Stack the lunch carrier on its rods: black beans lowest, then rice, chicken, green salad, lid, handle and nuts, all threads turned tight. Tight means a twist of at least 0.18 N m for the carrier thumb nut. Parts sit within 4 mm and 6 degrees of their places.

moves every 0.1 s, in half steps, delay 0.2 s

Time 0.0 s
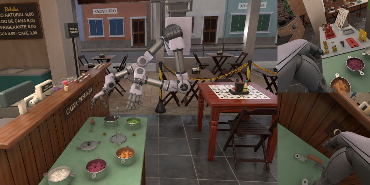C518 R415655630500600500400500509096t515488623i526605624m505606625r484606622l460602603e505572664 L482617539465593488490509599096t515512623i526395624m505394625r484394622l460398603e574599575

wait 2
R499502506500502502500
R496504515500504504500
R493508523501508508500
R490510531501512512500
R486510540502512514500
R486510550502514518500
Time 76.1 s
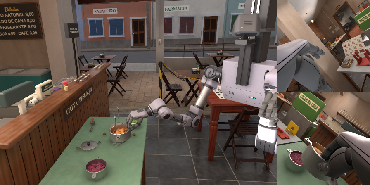C518 R483641514454588488415452478000t515541623i521554625m505551625r488558621l472549610e585655559 L605577397459582460563557553096t515512623i526395624m505394625r484394622l460398603e643629444

R488436481498492502500
R493464491t504529485i499482491m500489494
R498484498
hold
hold
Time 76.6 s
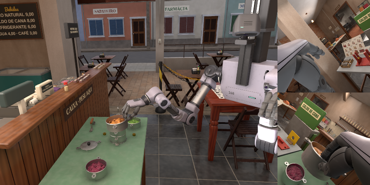C518 R480627510454588485417452473000t515541623i521554625m505551625r488558621l472549610e577648554 L605577397459582461563557553096t515512623i526395624m505394625r484394622l460398603e643629444

hold
hold
R500500500
hold
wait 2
B498497496
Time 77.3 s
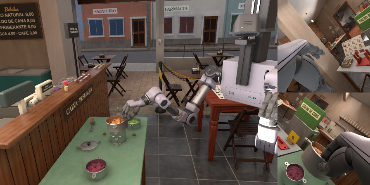C518 R480627510454587485417452473000t515541623i521554625m505551625r488558621l472549610e577648554 L605577397459582461563557553096t515512623i526395624m505394625r484394622l460398603e643629444

B490488484
B480477468
B470467454
B465461446
B464460445
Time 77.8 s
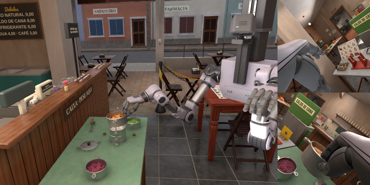C518 R478627538453587489415451481000t515541623i521553625m505551625r488558621l472549610e579648574 L593576415456582464567557548096t515512623i526395624m505394625r484394622l460398603e635628459

B467464450
B473471459
B483481473
R499498492t503529486r500496498 B494493489
hold
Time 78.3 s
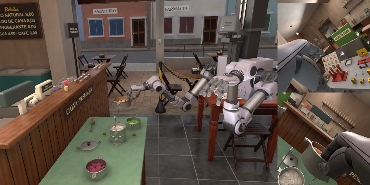C518 R483627596452588497413452495000t515541623i521554625m505551625r488558621l472549610e588648612 L575577454451583472574556536096t515512623i526395624m505394625r484394622l460398603e623628489

hold
hold
hold
hold
hold
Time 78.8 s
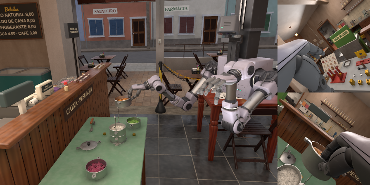C518 R483627595452587497413452496000t515541623i521554625m505551625r488558621l472549610e588648612 L575577453450582472574557536096t515512623i526395624m505394625r484394622l460398603e623629489

R489498491500492504500
R476500483503484506500
R461508472503478510500
R454520467501474512500
R461546472501476510500
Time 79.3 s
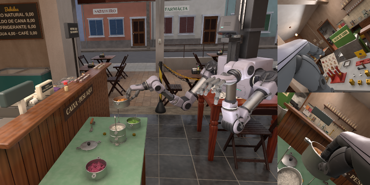C518 R477628591449586494415449486000t515541623i521554625m505551625r488558621l472549610e586647613 L575577453450582472574557536096t515512623i526395624m505394625r484394622l460398603e623629489

R472566481501482508500
R487564489499490506500
R496544496
R498520500
hold
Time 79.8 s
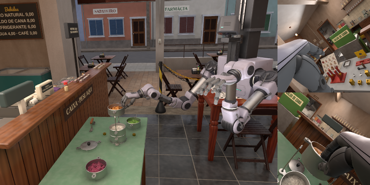C518 R471642586446583487421445474000t515541623i521554625m505551625r488558621l472549610e587648616 L575577453450582472574557536096t515512623i526395624m505394625r484394622l460398603e623629489

R500498500
hold
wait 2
R500496498
hold
hold
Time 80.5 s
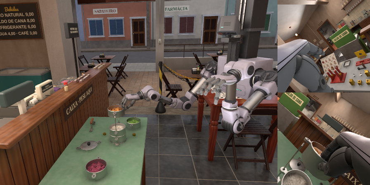C518 R471643586446583487421445474000t515541623i521554625m505551625r488558621l472549610e588649616 L575577453450582472574557536096t515512623i526395624m505394625r484394622l460398603e623629489

hold
R500500500
R500504500
R500508500500498500500
R500508498
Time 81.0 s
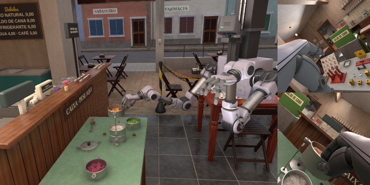C518 R471643586446583487421444474000t515541623i521554625m505551625r488558621l472549610e588649615 L575577453450582472574557536096t515512623i526395624m505394625r484394622l460398603e623629489

R500506500
R500506500
R500508500
R500508500
R500508500
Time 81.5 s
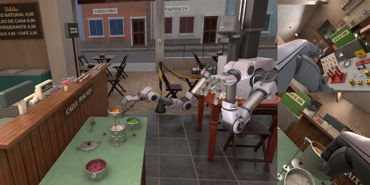C518 R471646585447583486421445474000t515541623i521554625m505551625r488558621l472549610e588649616 L575577453450582472574557536096t515512623i526395624m505394625r484394622l460398603e623629489

R498508500
R498504500
R500500500
hold
hold
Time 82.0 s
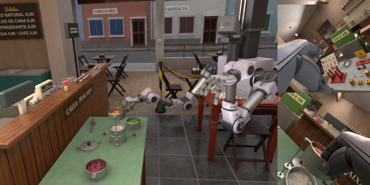C518 R471648585447583486421445474000t515541623i521554625m505551625r488558621l472549610e589650616 L575577453450582472574557536096t515512623i526395624m505394625r484394622l460398603e623629489

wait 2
R500500500
R500506500498500500500
R500512500t502528486i498481491m500488493
hold
R500502500
hold
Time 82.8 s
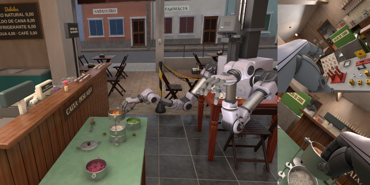C518 R471650585447584486420445474000t515541623i521554625m505551625r488558621l472549610e590650616 L575577453450582472574557536096t515512623i526395624m505394625r484394622l460398603e623629489

hold
R498520500
R498546500
R500562500500500500500
R500560500500502500500
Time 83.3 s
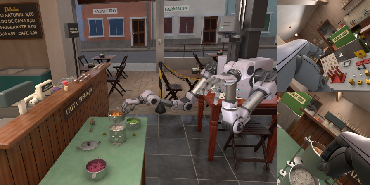C518 R471654585447584486420445474000t515541623i521553625m505551625r488558621l472549610e590650616 L574577453450582472574557536096t515512623i526395624m505394625r484394622l460398603e623629489

R498546500
R498530500500500500500
R498516500
R500512502
R500506500
